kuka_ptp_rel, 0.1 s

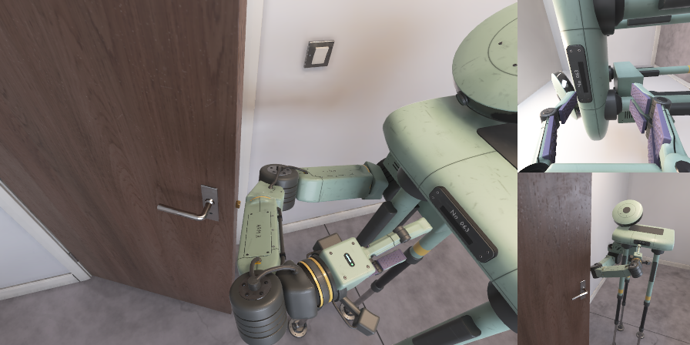R joints -81 95 -64 78 14 114 34, -7 262 1247, 13 -99 3, 8 -2 -100, 79. Torso joints 618. Camera -136 567 1638, 60 -24 -76, -28 -96 8

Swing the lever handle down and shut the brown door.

PTP_REL {A1 -0.78, A2 -1.99, A3 1.81, A4 0.33, A5 2.36, A6 -0.18, A7 3.09}
GRIP(74.5)
SET_torso({t1 -1.9})
